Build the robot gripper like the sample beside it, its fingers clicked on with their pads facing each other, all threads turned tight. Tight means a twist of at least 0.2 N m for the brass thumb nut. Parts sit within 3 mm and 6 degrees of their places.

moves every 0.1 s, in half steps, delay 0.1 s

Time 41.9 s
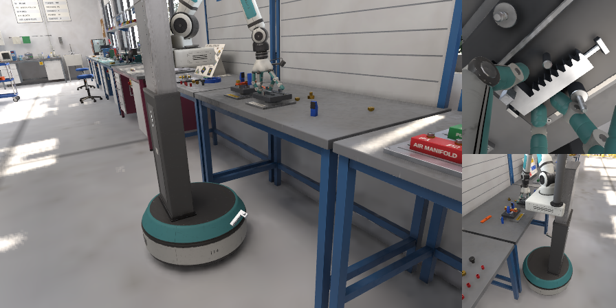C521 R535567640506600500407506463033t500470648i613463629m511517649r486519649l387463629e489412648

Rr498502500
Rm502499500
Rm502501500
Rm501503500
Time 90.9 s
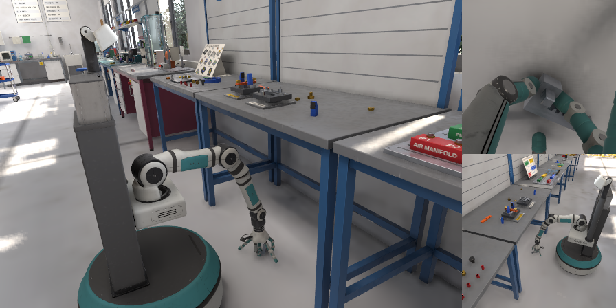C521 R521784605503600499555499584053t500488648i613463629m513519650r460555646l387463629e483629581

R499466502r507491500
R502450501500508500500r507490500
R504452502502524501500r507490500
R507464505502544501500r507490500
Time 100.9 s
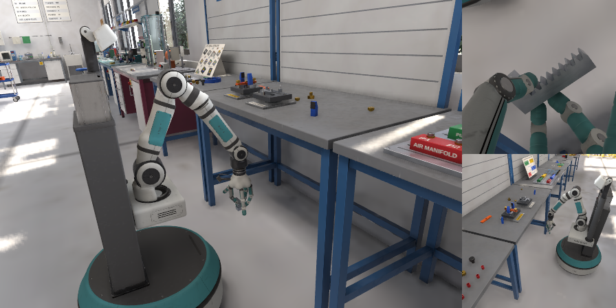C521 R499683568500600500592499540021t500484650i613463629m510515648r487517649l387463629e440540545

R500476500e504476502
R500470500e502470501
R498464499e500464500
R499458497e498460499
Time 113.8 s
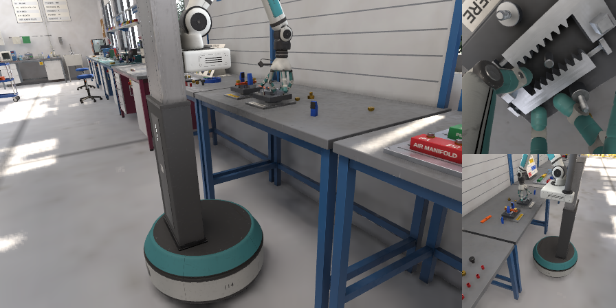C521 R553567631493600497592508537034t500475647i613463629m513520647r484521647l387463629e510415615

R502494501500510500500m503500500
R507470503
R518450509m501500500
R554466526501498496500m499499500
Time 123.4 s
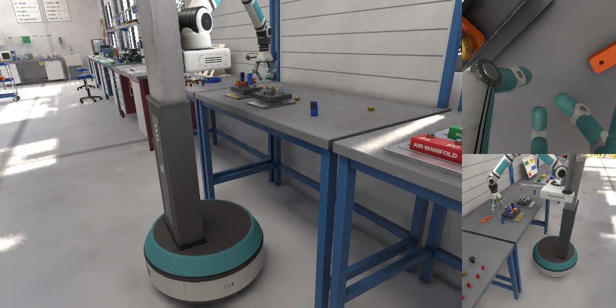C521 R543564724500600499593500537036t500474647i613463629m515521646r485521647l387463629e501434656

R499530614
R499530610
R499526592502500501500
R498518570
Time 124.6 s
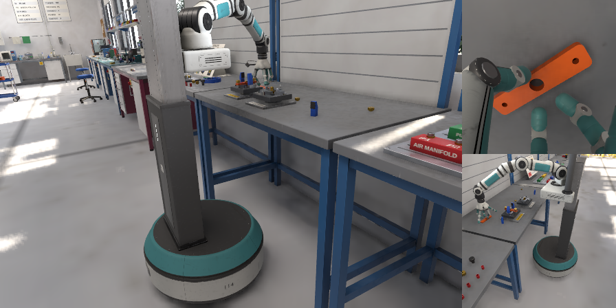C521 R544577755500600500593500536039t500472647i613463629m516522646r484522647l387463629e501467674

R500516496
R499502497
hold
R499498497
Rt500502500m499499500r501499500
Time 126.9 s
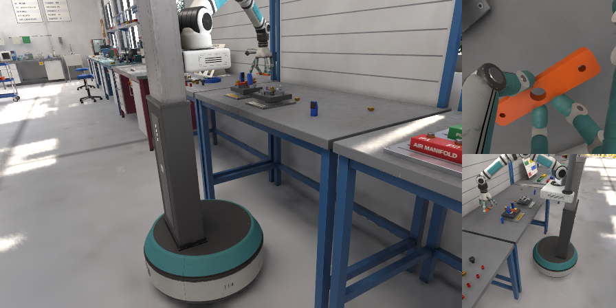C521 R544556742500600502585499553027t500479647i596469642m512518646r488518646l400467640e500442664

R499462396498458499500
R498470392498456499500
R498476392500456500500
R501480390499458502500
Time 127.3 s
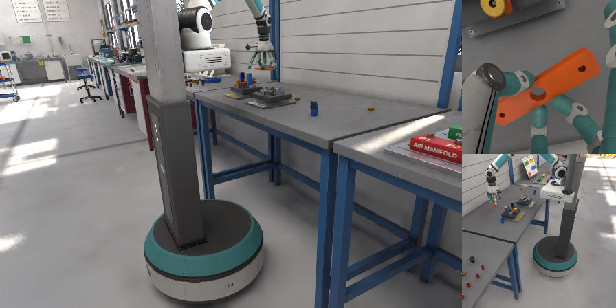C521 R544548720500600501565499576027t500479647i591471645m512518646r488518646l400467640e497426650

R499486390497458501500
R499490390498456499500
R499490390498454499500
R499490390500456500500
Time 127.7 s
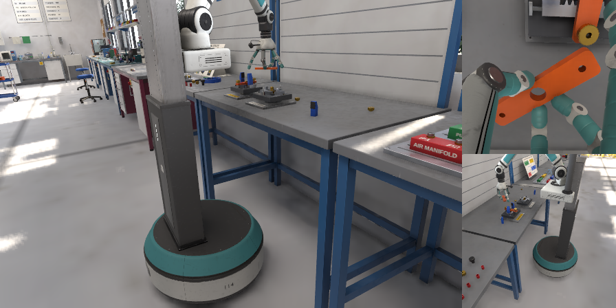C521 R544545697499600501538499593027t500479646i591471645m512518646r488518646l400467640e495415637

R499492390500456500500i499500500m498492497r503491496
R497492389498456499500
R499494390498456499500
R499496390498456499500
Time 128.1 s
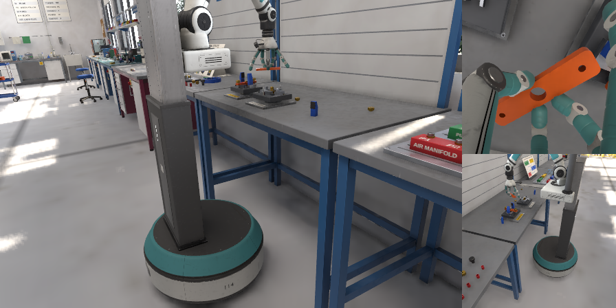C521 R544543674499600501505499600027t500479646i590471645m513518646r488518646l400467640e491408624

R498504392498456499500
R498512392497456501500
R501530397499458502500
R499546407500462500500
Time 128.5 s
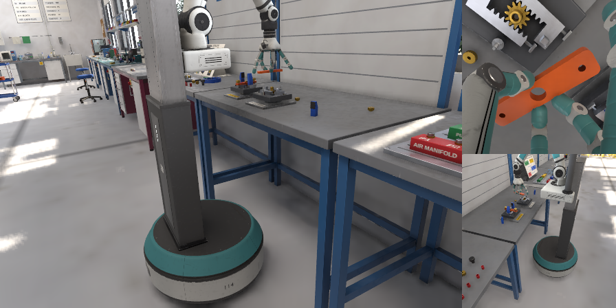C521 R544545651499600500473499596027t500479647i590471645m513518646r488518646l400467640e489404614

R498554436498474499500
R499554465498486499500
R501534487i499500500m498491496r502490496
R500510496
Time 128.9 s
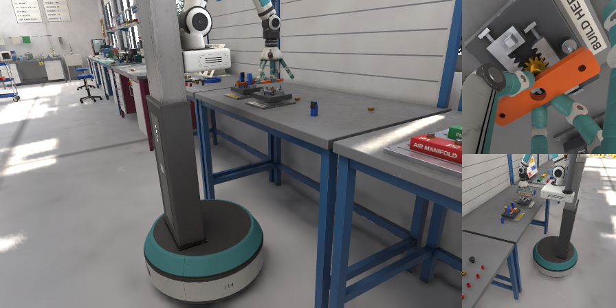C521 R543556637499600500454499589027t500479647i590471645m513518646r488518646l400467640e495407613

R498498499
hold
hold
R499502497499500497500
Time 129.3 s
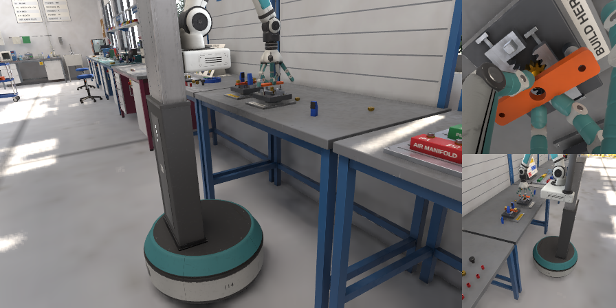C521 R543557636499600500454500589027t500479647i589471645m513518646r487517646l400467640e497407614

R499506497
R499506497
R499506497
R497508497
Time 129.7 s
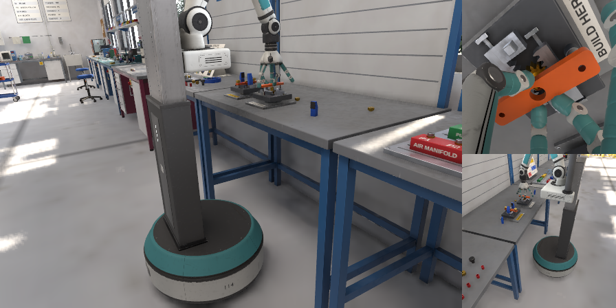C521 R544558636500600499454501589027t500479647i589471645m513518646r487517646l400467640e497408614

R499508497
R499512497
R499514497
R499514497
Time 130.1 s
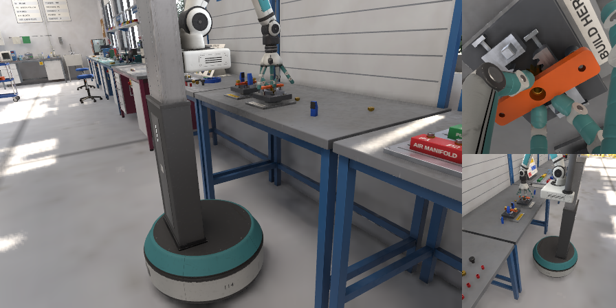C521 R543561636500600499454501589027t500479647i589471645m513518646r487517646l400467640e499409615

R499512497
R499506497
Rm499491497r502491496
hold
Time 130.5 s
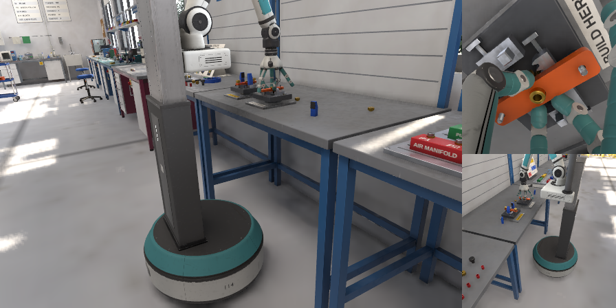C521 R543564636500600499454501589027t500479647i589471645m513518646r487517646l400467640e502410616

hold
R499500497498498499500t500509496m499494497r501493497
Rt500503499m500498499r500498499
R498498499500498500500t500499500m500501500r500501500
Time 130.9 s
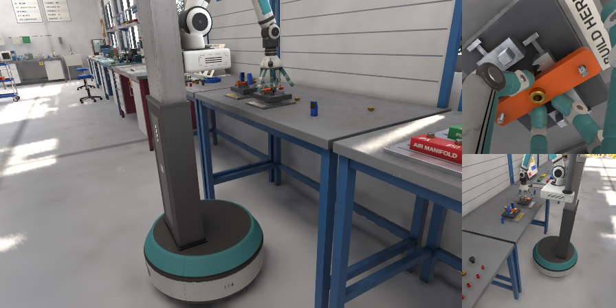C521 R543564636500600498453502588027t500478647i589471645m513517646r487517646l400467640e502410616

Rm501501500
Rt500500499r499501500
R501494498t500499500m501501500
R503468499t500497500i502500499m502503500r497502500l499500499
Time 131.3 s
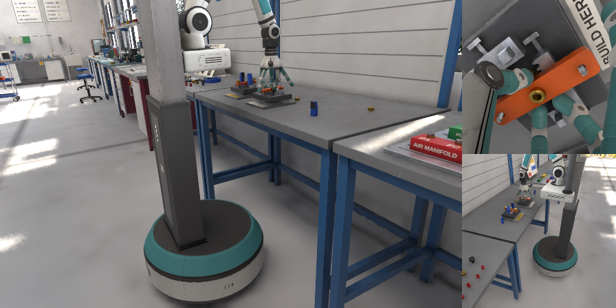C521 R543564636500600498452501588030t500477647i589471645m513519646r487519646l400467640e502410617

R509442499t500494499i509497495m504504500r496504500l495498496
R523438503503502499500i513496493m503504500r497504500l492498494
R535452505t500497500i517494489l491497493
R526474504i514495491l492497493
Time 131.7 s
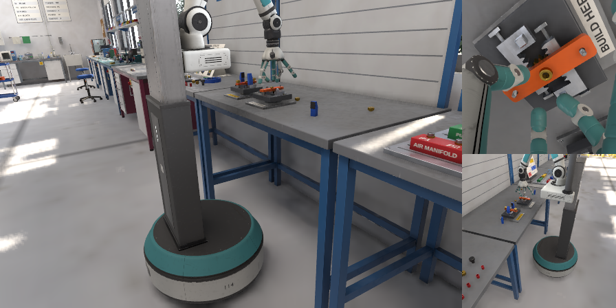C521 R547553637501600500453501588041t500471646i598468640m517523646r483522646l395466636e495407613

R511490500i511497492l494498495
R501498498i506498495
Ri503499497l497499497
hold
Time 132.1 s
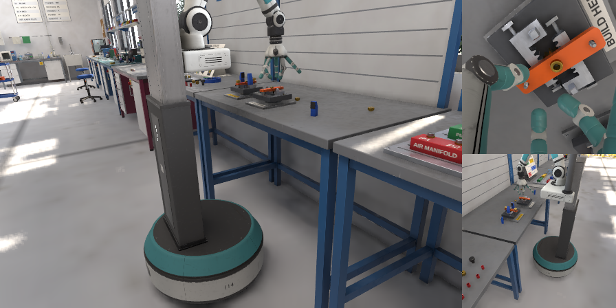C521 R550551638501600500453501588042t500471647i611464631m517523646r483523646l389464630e495406612

Ri503499497
Rt500497501i503499497m502502501r498503501l501500500
Rt500483505i496501503m510514505r490514505l507502506
Rt500461505i486505510m523532505r477532505l517506512
Rt500450500i479507513m531542500r470542500l523508515
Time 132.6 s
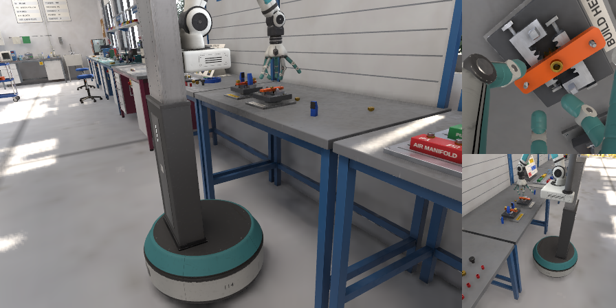C521 R550551638501600500453501588061t500460650i607465635m522531649r477531650l391464632e495406612

Rt500457495i482506510m526536496r474536496l520507512
Rt500475494i490503503r484522494
Ri498501499
hold
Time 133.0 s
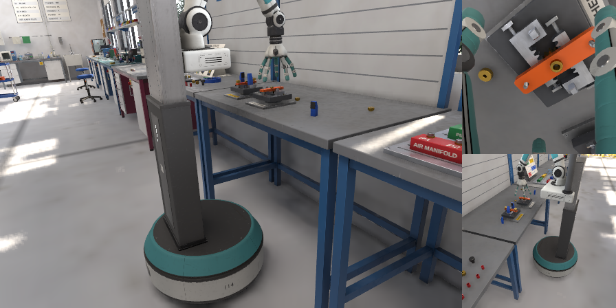C521 R550551638501600500453501588158t500411647i584473649m551571648r449571648l413472646e495406612

hold
Rm501501499l501500500
R501488498t500509500i497501500m499498499r502497500l504501500
R503472499t500513500i494502500m496495499r504494500l507502500
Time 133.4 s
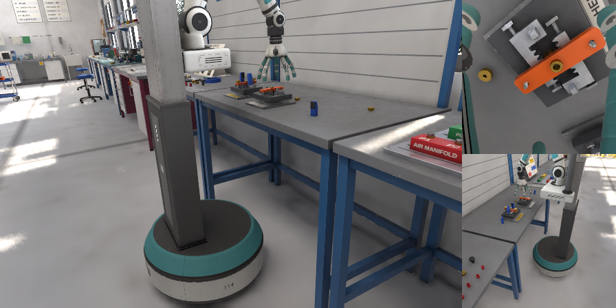C521 R550551638501600499453501588158t500410646i585473646m552572647r447573646l414472647e495406612

R509462499502496501500t500512500i491503500m495493500r506492500l509503500
R519462501502490501500t500508500i490503500m494492500r506492500l510503500
R534464507500482500500t500506500i490503500m494492500r506492500l510503500
R544468509500476500500i490503500m493491500r506491500l510503500
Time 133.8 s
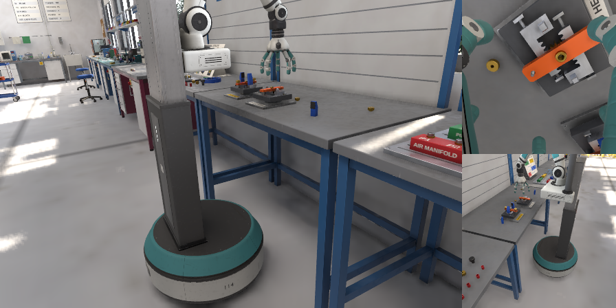C521 R553544638500600500449500586138t500425647i574476647m546564647r454563647l426476647e491405610

R554484511500472500500t500504500i490503500m493491500r507491500l510503500
R558508511500470500500t500505500i489503500m493491500r507491500l511504500
R558528512500472500500t500506500i489503500m493491500r507491500l511504500
R552538510500474500500t500507500i489504500m493490500r507491500l511504500
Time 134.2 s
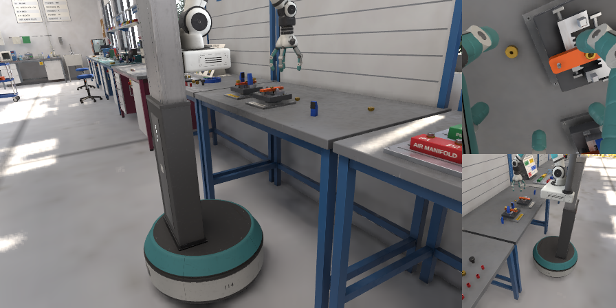C521 R565542641500600500432500573117t500431647i562480647m538553647r462552647l438480647e497407612

R544544509500476500500t500508500i489504500m493490500r507490500l511503500
R536552506500480500500t500508500i489504500m493490500r507490500l511503500
R528560505501486498500t500509500i489504500m493490500r507490500l511503500
R518564503503492499500t500508500i489504500m493490500r507490500l511504500
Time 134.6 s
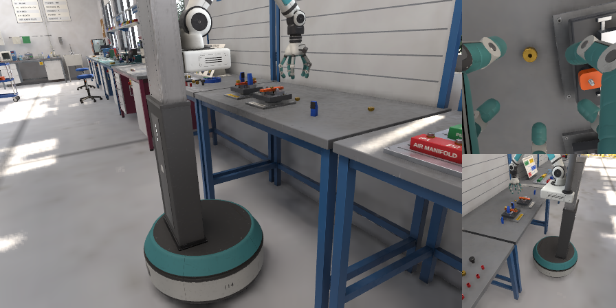C521 R574553643499600500421500561091t500440647i549484647m530541647r470541647l451484647e509415617

R511562500503494499500t500509500i489504500m493490500r507490500l511504500
R507556499501496498500t500510500i488503500m493491500r507490500l511504500
R504548500t500511500i488503500m493491500r507491500l511504500
R500540500500498500500t500511500i489503500m497495500r503495500l511504500
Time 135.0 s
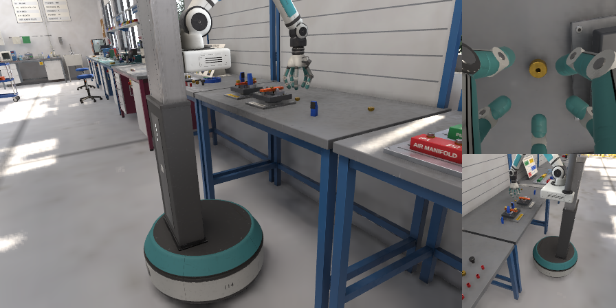C521 R577566644500600500418499558065t500452647i536488647m522530647r479530647l464488647e518422620

R499528497t500511500i495502500m497495500r503495500l506502500
Rt500511500i496502500m498496500r502497500l504501500
Rt500511500m498497500
R498498499t500503499i494502498m496495498r504495498l506502498
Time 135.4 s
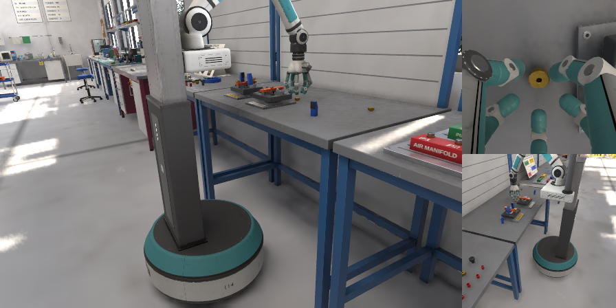C521 R577571644499600500418499557047t500466647i528491647m518524647r482524647l472491647e521426621

Rt500501500i499500500m499499500r501499500l501500500
Rt500502500
R499500497t500506499i496501498m497496498r503496498l505501498
R499514497t500502500i501500500m501501500r499501500l499500500
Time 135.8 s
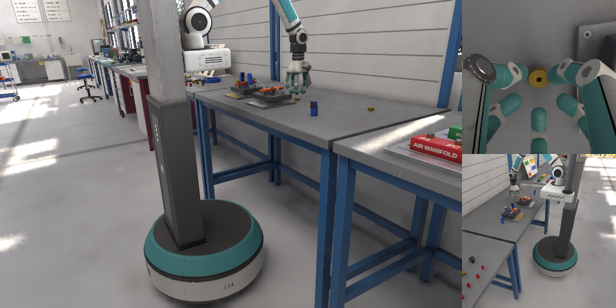C521 R577571644499600500418499557041t500470647i526492647m516522647r484522647l474491647e521426621

R499530497501500498500
R499538497t500499501i503499501r498503501
R499534497
R499520497
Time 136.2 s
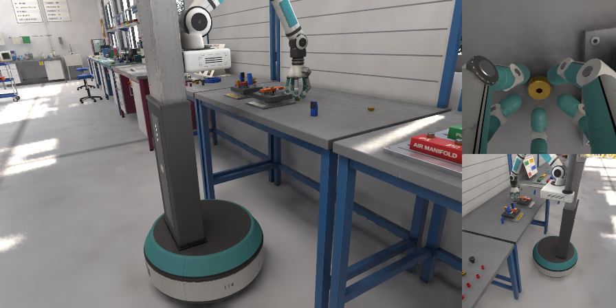C521 R577578644500600500418500557041t500471647i526492646m517523646r483523646l474492646e524430622

hold
hold
R498498499
Rt500503499i499500500m499499500r501499500l502500500
Rt500506499i495501500m497497500r503496500l505501500
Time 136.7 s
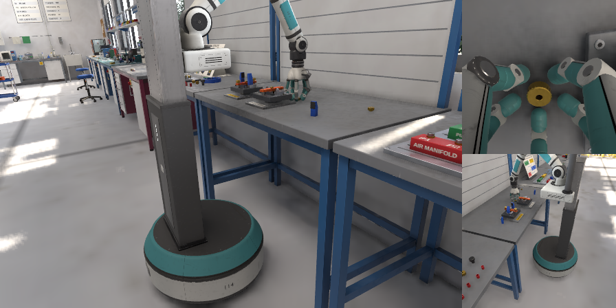C521 R577580644500600501418500557041t500471647i527491646m517523646r483523646l473491647e525431623

Rt500506500
R499498497t500504500i495502500m497496500r503496500l505502500
Rt500504500i495502500m498496500r503496500l505502500
Rt500505500i495502500m498496500r503496500l505502500
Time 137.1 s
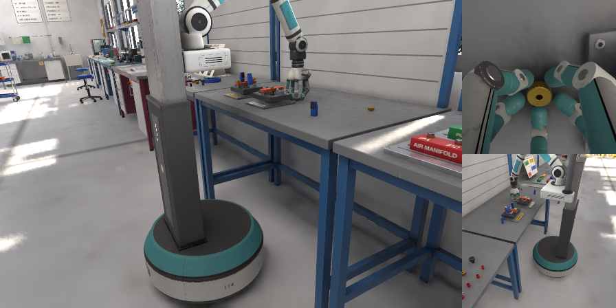C521 R577580644500600500418500557030t500478646i522493647m514520646r486519647l478493647e526431623

Ri495502500m497496500r503496500l505502500
Rt500505500i495502500m497496500r503496500l505502500
Rt500503500i499500500m497496500r502498500l501500500
Rt500504498i493502496m496495497r504495497l507502496
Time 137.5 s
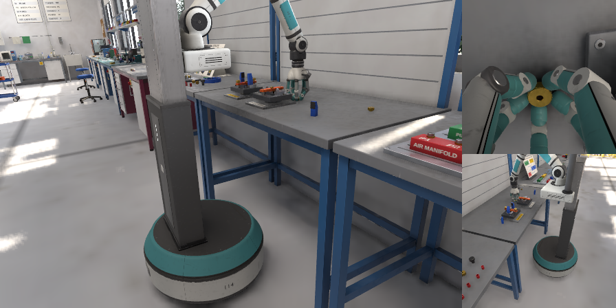C521 R577580644500600501418500557022t500482647i518494648m512516647r489516647l482494648e525431623

Rt500511493i483505489m490487490r510486490l517505489
Rt500518489i475508483m485480483r515479483l525508483
R499494497t500518488i475509482m485479482r515478482l526508482
R499470497t500517489i476509483m486479484r515479483
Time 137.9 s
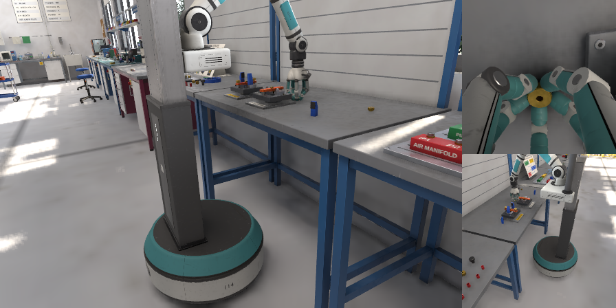C521 R577580644500600500418500557019t500484646i516494646m510515646r490514646l484494646e526431623

R494442498498496499500l525509483
R486420497498484499500i476509484
R472412495500472500500
R453422494502452501500
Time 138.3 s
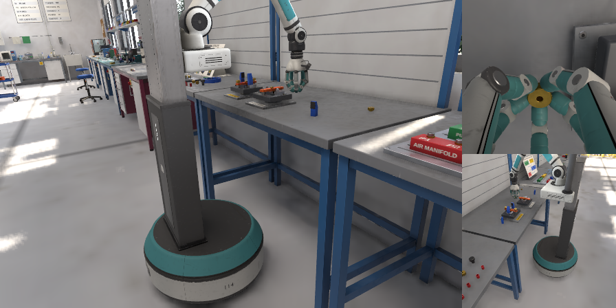C521 R575567644501600500414501551018t500484646i516494646m510515646r490515646l484494646e519424621

R437440492500434500500
R428456491499426502500
R430470491499426502500r513478483l524509483
R447494492500442500500
